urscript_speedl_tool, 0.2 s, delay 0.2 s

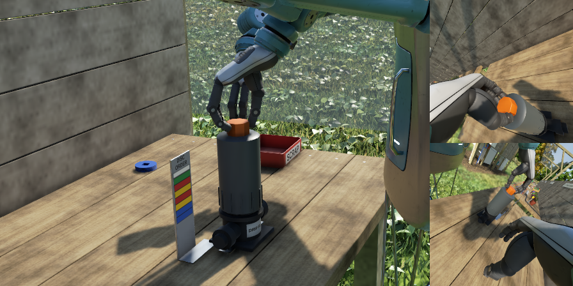R 57 334 1280, 0 100 0, -42 0 -91, 69, tips 15 5 125, 21 88 126, 4 89 125. L 28 281 1030, 0 100 0, 98 0 21, 33, tips 15 -23 124, 22 -72 125, 4 -70 124. Base. Camera 509, -1 30 96, 100 5 0

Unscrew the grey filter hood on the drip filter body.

speedl(in_tool([0.000, 0.000, 0.000, 0.00, 0.00, 0.00]), a=5) # right
rq_move(70) # right
set_thumb([0.000, 0.000, 0.000]) # right
set_index([0.000, 0.000, 0.000]) # right
set_middle([0.000, 0.000, 0.000]) # right
speedl(in_tool([-0.003, -0.001, -0.001, -0.01, -0.03, -1.57]), a=5) # left
rq_move(207) # left
set_thumb([-0.015, 0.074, 0.042]) # left
set_index([0.001, -0.046, 0.019]) # left
set_middle([-0.006, -0.019, 0.007]) # left
set_base([0.000, 0.000, 0.00])
